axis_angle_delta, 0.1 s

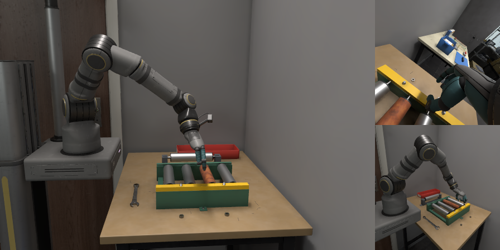R 477 -189 140, 21 0 -98, 0 -100 0, 23, tips 14 16 97, 14 66 100, 5 37 73. Base. Camera 342 -1092 465, 9 97 -21, 100 -9 1

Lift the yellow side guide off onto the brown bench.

position: 0.0 0.0 0.0; gripper: 7.7; thumb: 0.1 -2.5 0.7; index: 0.4 2.1 0.5; middle: -0.1 4.5 3.2
base: 0.0 0.0 0.0
